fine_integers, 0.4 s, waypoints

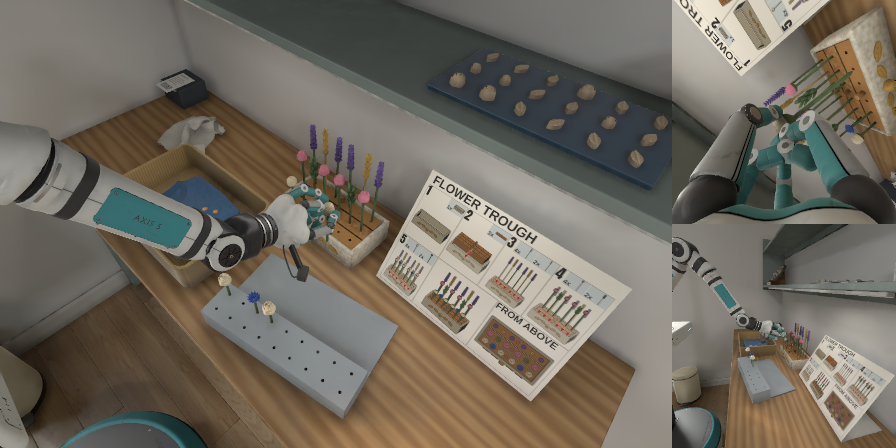R 756 -106 250, 94 -2 -35, 2 100 -2, 25, tips 0 -16 149, -11 3 116, 13 17 145, -13 18 145, 21 7 90. Base. Camera 379 -506 847, 46 46 -76, 72 -69 2
75552,-10618,24962,45,19307,-324,2451,0,-1643,14897,-1080,338,11574,1319,1749,14534,-1302,1826,14547,2057,664,9025,0,0,0

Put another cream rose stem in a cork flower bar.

83239,2413,22214,-2161,19154,1159,967,0,-1067,14637,-1291,423,11155,1043,1438,14355,-1086,1474,14352,1995,693,9363,22,1,1
